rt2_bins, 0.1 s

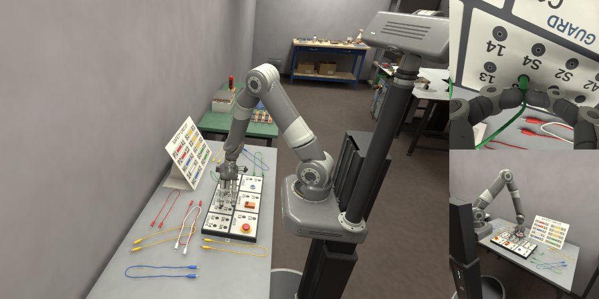R 431 -225 921, 14 3 -99, -28 96 -1, 1, tips 0 -14 157, 30 112 167, 0 11 158, -30 113 167. Base. Camera 303 886 1844, 10 -85 -51, -99 -13 2

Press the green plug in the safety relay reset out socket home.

0 128 128 127 128 128 128 255 128 128 128 128 127 129 128 127 128 128 128 128 128 128 128
